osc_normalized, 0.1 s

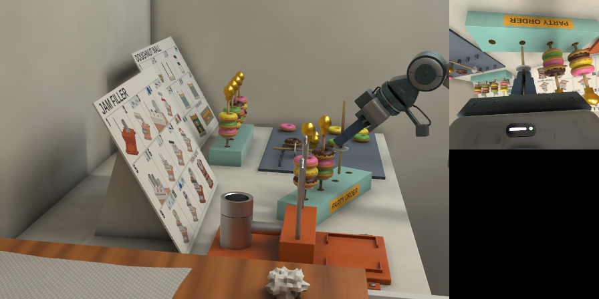R 546 183 132, 62 -34 -70, 48 88 0, 5. Base. Camera 923 1522 485, -9 -96 -27, -100 9 2

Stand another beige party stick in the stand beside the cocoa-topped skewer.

[-0.003, 0.001, -0.016, 0.000, 0.000, 0.000, 1.00, 0.000, 0.000, 0.000]
